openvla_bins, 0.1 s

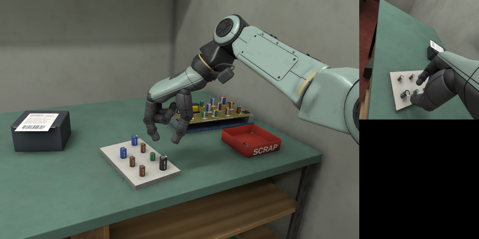R -32 36 697, -9 92 38, -99 -13 9, 13, tips 19 34 149, 21 78 150, 8 52 90, -13 48 80. Camera 1177, 5 -92 -38

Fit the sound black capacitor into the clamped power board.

127 128 128 128 128 128 28 128 128 128 128 128 128 128 128 128 128 128 128
